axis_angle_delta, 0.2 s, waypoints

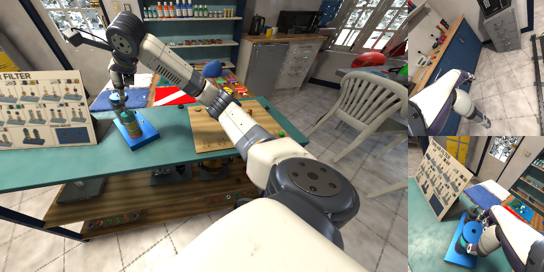R 640 -141 214, 6 28 -96, 99 -14 3, 35, tips 15 12 124, 15 78 125, 6 45 63, -10 43 56, -22 41 51. L 100 731 205, 0 0 -100, 12 -99 0, 96, tips 15 12 123, 21 -106 124, 4 -106 125, -13 -107 122, -28 -104 102. Base. Head -43 44. Camera 110 -56 446, 53 -49 -69, -68 -73 0

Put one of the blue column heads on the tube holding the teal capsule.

right position: 0.0 0.0 -0.1; rotation: 0.72 -0.61 0.34 0.1; gripper: 1.9; thumb: 0.1 1.5 -0.2; index: 0.1 -1.5 -0.2; middle: 0.0 0.0 0.0; ring: 0.0 0.0 0.0; little: 0.1 -0.1 0.0
left position: 0.0 0.0 0.0
